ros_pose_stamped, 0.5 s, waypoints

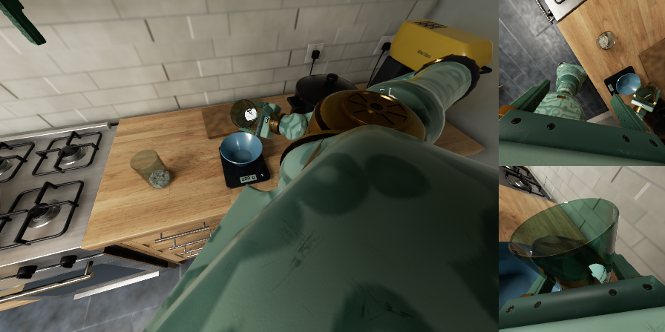R 344 -497 1064, 96 -10 -25, 11 -70 71, 83. L 405 -78 1395, 0 0 -100, 0 -100 0, 110. Camera 75 -64 1456, 30 -51 -81, -86 -51 0
right_pose: {position: {x: 0.3443, y: -0.4974, z: 1.0642}, orientation: {x: 0.739, y: 0.278, z: 0.550, w: 0.271}}
right_gripper: {position: 0.0831}
left_pose: {position: {x: 0.4050, y: -0.0779, z: 1.3955}, orientation: {x: -1.000, y: -0.001, z: 0.001, w: 0.000}}
left_gripper: {position: 0.1100}

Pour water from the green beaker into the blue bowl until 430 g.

right_pose: {position: {x: 0.3437, y: -0.4970, z: 1.0656}, orientation: {x: 0.738, y: 0.278, z: 0.551, w: 0.272}}
right_gripper: {position: 0.0728}
left_pose: {position: {x: 0.4046, y: -0.0776, z: 1.3956}, orientation: {x: -1.000, y: -0.001, z: 0.000, w: 0.000}}
